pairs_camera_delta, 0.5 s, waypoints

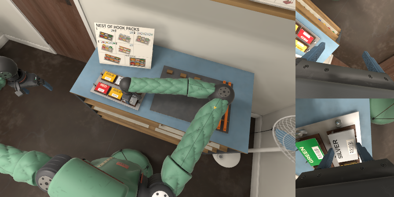R -124 -2 1027, -2 37 93, -38 86 -35, 65. L -583 -46 772, -2 37 93, -98 16 -8, 110. Base. Camera 1000, 2 -37 -93

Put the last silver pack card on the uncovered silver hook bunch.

R: position x=+0 y=+2 z=+4 grip=+15 | L: position x=+0 y=+0 z=+0 | base forward=+0 left=+0 turn_left=+0.0
